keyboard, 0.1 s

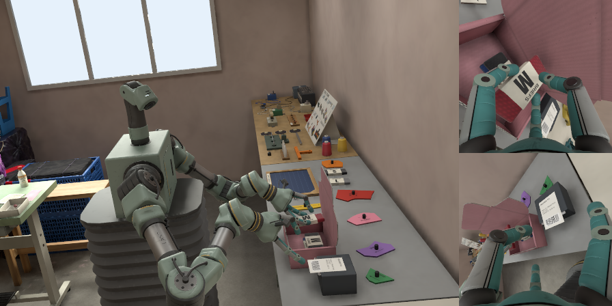R 124 723 1259, 74 57 35, -52 82 -25, 117, tips 0 -15 146, 80 46 142, -80 47 142. L 206 786 1524, 81 59 -3, 59 -81 8, 47, tips 0 15 146, 35 -19 149, -35 -19 148. Base. Camera 934, -3 32 95, 99 11 0

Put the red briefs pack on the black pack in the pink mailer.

R> x1 L> x15
